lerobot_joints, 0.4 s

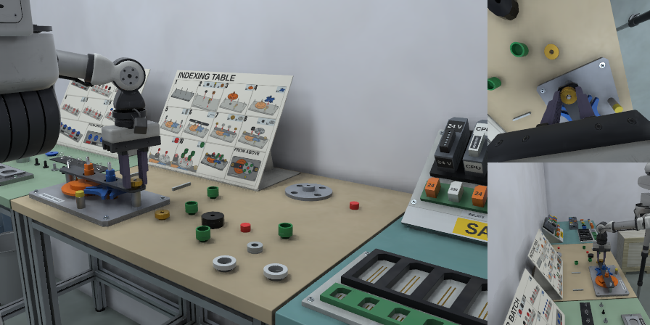R joints -92 105 95 124 80 77 -108, 585 208 69, 0 1 -100, -98 20 0, 27. Torso joints 594. Base. Camera -24 -594 368, 75 61 -26, 63 -78 -2
{"j1.pos": -92.4, "j2.pos": 105.3, "j3.pos": 95.4, "j4.pos": 123.7, "j5.pos": 80.5, "j6.pos": 77.3, "j7.pos": -108.0, "grip.pos": 25, "t1.pos": 594.5, "forward.pos": 0.0, "left.pos": 0.0, "turn_left.pos": 0.0}

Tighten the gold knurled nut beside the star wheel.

{"j1.pos": -92.7, "j2.pos": 101.7, "j3.pos": 93.4, "j4.pos": 123.5, "j5.pos": 82.4, "j6.pos": 80.5, "j7.pos": -54.5, "grip.pos": 20, "t1.pos": 594.4, "forward.pos": -0.1, "left.pos": 0.0, "turn_left.pos": 0.0}
